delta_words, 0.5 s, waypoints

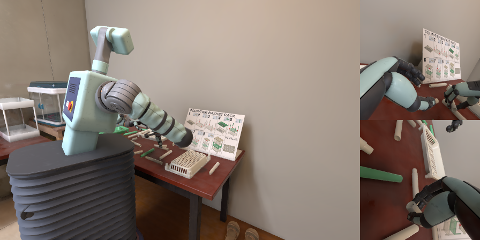R -119 441 1083, 25 97 5, -19 0 98, 13, tips 13 24 104, 20 49 105, 6 50 105. L -249 353 1179, 70 37 -60, -69 13 -72, 36, tips 13 -15 104, 18 -64 105, 3 -63 105. Base. Camera 1109, 0 24 97, 100 -2 0

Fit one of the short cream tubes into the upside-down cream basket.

R right 15 up 18 away 24 tipaway 6 cw 21 tipleft 24 close 13t502510497i499495498m500496498 L right 0 tipaway 0 open 1t500501500i500500500m500500500 B500500500
